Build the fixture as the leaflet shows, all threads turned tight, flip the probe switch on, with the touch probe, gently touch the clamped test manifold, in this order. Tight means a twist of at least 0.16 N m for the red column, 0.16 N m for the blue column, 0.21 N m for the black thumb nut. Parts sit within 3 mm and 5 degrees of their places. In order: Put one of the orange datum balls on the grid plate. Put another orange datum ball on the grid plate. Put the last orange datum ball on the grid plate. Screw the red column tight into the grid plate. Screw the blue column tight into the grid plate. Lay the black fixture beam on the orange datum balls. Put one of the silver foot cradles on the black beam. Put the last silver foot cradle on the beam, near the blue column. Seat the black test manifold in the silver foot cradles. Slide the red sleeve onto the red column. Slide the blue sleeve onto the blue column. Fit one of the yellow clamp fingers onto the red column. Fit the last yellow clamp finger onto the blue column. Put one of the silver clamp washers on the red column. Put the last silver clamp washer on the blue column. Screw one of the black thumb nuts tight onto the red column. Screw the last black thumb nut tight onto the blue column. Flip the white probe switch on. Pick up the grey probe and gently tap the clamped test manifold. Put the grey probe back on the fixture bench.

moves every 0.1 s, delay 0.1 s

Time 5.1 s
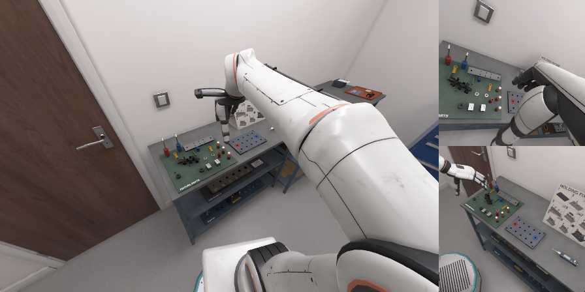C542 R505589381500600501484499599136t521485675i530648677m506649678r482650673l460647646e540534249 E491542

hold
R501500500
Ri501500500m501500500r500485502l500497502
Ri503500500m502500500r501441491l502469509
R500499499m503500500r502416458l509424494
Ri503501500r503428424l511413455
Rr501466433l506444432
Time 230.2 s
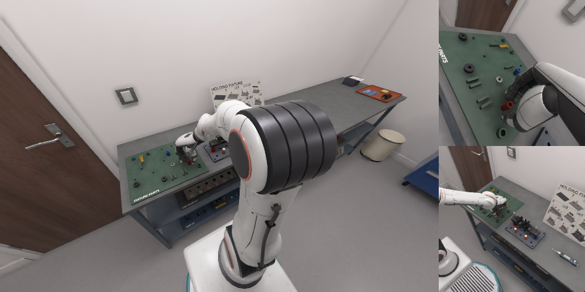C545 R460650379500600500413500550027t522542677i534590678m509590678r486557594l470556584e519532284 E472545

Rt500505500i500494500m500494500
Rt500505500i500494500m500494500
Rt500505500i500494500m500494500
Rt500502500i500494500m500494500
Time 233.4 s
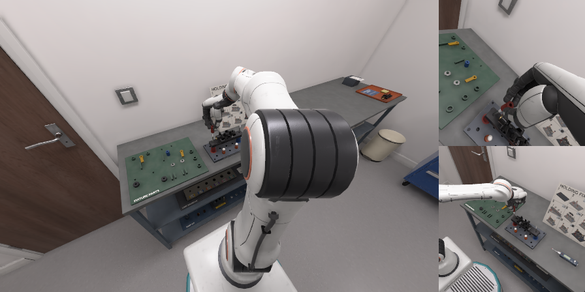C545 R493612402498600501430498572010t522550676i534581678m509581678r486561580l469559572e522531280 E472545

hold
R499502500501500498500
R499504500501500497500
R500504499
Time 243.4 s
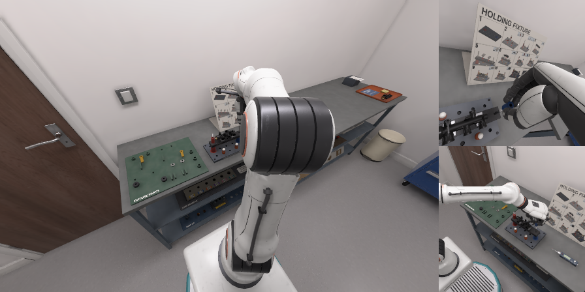C545 R531615424502600501526499597010t522550676i534580678m509581677r486561580l469559572e522532289 E472545

hold
R502503500500500501500m500496499
R503506499
R502507499500501501500
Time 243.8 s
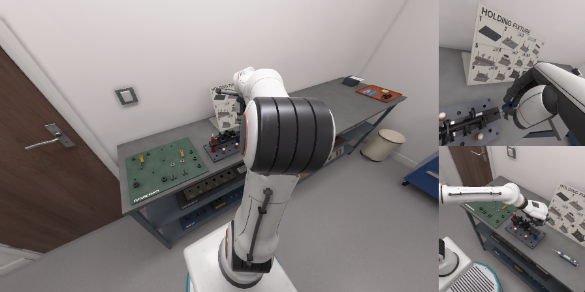C545 R532617425502600501526499597010t522550676i534581678m508581678r486561579l468560572e522532289 E472545

R500505499
hold
hold
hold
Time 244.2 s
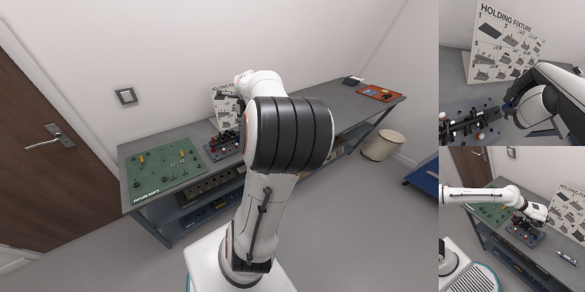C545 R532618425501600501527499596010t522550676i534581678m508581678r486561579l468560572e522532290 E472545

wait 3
R500499499
hold
hold
R500510499
R500520499
R499526499t501510497i498493498
R500525499m500495498
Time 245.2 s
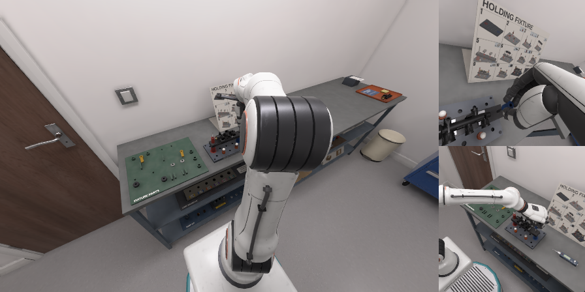C545 R532622424501600501527499596010t522550676i534581678m508581678r486561579l468560572e522533291 E472545

R500521499t501511497i498492498
R500516498
R500508499t501513496m500494497
hold
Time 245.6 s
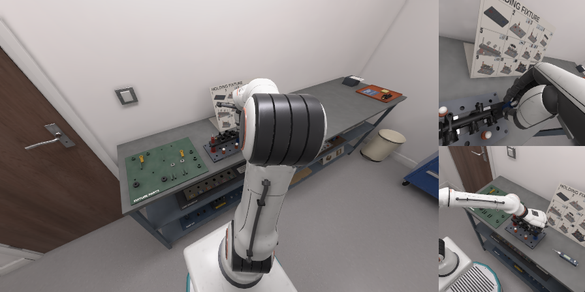C545 R532632424501600501527499596010t522550676i534580679m509581678r486561579l468560572e523533293 E472545

Ri498492497
Rt501511497i499493497m500495498
Rt501507498i499495498m500497499
Rt500502500i500498500m500499500
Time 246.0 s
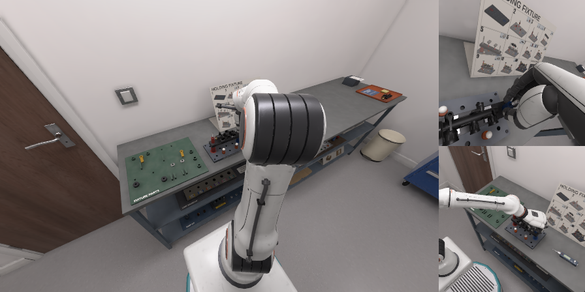C545 R532633424501600501527499596010t522550676i534580678m509581678r486561579l468560572e523533293 E472545

R500499499500499500500t500499500i500501500m500501500
Rt500499500i500501500
R500500499500500500500t500498500i499502500m500502500
Rt500498500i499502500m500502500
Rt500494500i500507500m500507500r500499502l500499502
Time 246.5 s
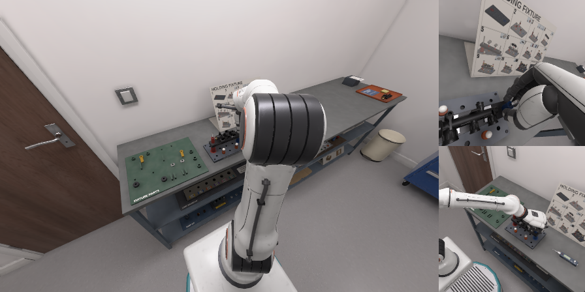C545 R532633424501600501526499596015t521547676i534583679m509583678r486561579l468560572e523533293 E472545

Rt500493500i500513500m500510500r500500505l501496504
Rt500495500i500510499m500507500r500499506l501496508
Rt500498500i500504499r500495506l501499505
R500498499i500499500r500496506l501500503
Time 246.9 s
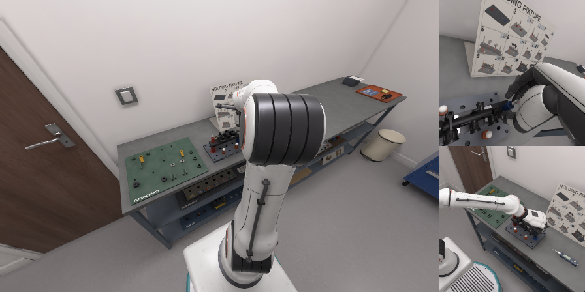C545 R532633424501600501526499596031t521541676i533594678m509592678r486560585l469556578e523533293 E472545

R500494499r500498506l501500502e500495500
R500487499i500499500r500501505l500500502e500488500
R500480500r500500503l500500502e500482500
R500475499r500500502l500500502e500480499
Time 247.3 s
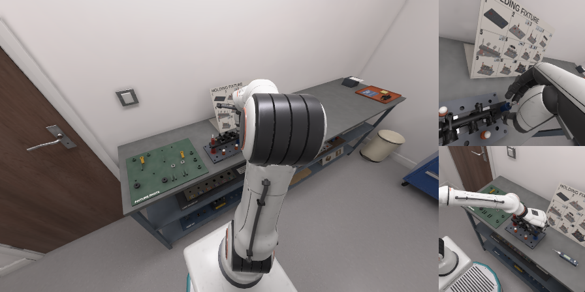C545 R532632424501600501526499596030t521541676i533592678m509592678r486557592l469556581e523534293 E472545

R500475499l501500502e500479499
R500477499l501500502e500479500
R500478499l501500502e500479501
R500479499e500479501
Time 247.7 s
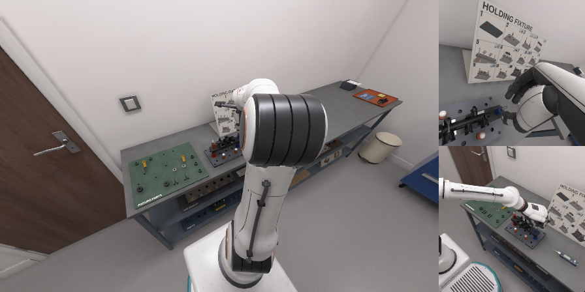C545 R532631424501600501526499596030t521541676i533592678m509592678r486557593l470556583e523534293 E472545

R500480499l500499501e500479501
R500484499e500480502
R500491500e500487502
hold
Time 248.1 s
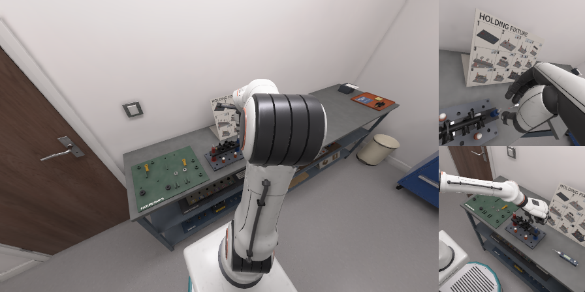C545 R532632424501600501526499596030t521541676i533592678m509592678r486557593l469555584e523534293 E472545

R500500499
hold
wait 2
Rt500497501i500505502m500498498
Rt499483503i498520504m499484486
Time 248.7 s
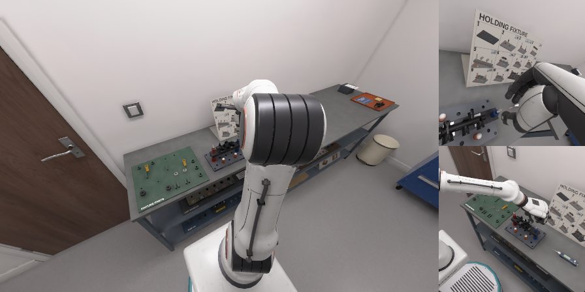C545 R532633424501600501526499596030t521541676i533592678m509592678r486557593l469555584e523533293 E472545

Rt500467503i494537503m498473463
Rt500454499i491542498m500471446
Rt501464497i491534495m500489448
Rt501475496i494520495m502497466
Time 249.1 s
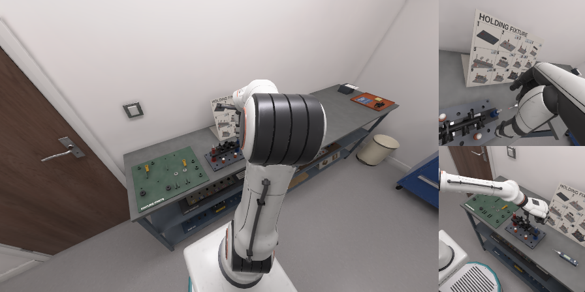C545 R532633424501600501526499596075t521501679i526634680m507561630r486557593l469555584e523533293 E472545

Ri497509497m501499487
Rm501499494
Rt500501500i499499500
R491501497500502501500t499507501i499496500
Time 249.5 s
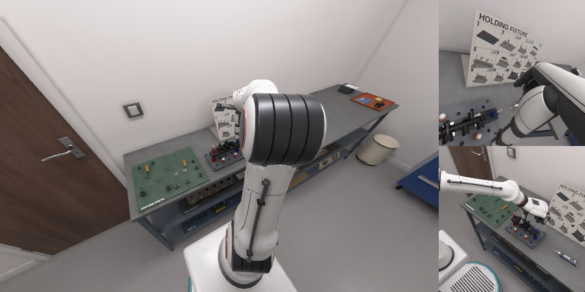C545 R532633424501600501526499596097t522485675i522644678m509561607r486557593l469555584e523533293 E472545

R479504493500504501500t499512501i499491500
R465508489500505500500t500515501i500492500
R455510487500507499500t500512500i500493499
R451511486500508499500t500512500i500492499
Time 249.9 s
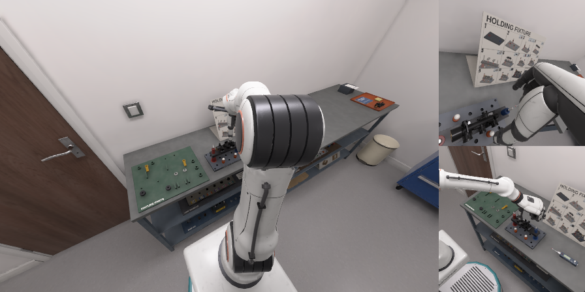C545 R520635421501600501533499595077t521499677i521633679m509562605r486557593l469555584e521533292 E472545

R450512485499508500500t500511500i500490500
R450512485499507501500t500512500i500490500
R451512486499507501500t500511500i500489500
R450512486499508501500t500509499i500489499
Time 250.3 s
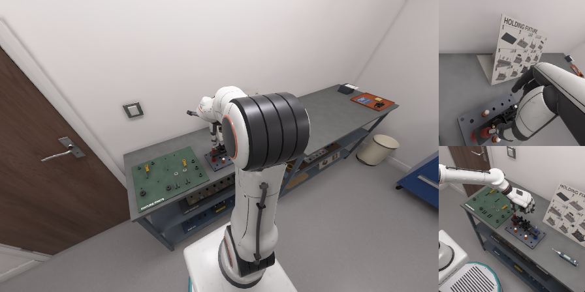C545 R498640415501600501544498590057t521513677i521622678m509562605r486557593l469555584e517533292 E472545

R450513486499508501500t500508494i500489493
R450512486499507501500t500509487i501488483
R450512485499507501500t501508485i502489480
R449512485499508501500t500504491i502490486
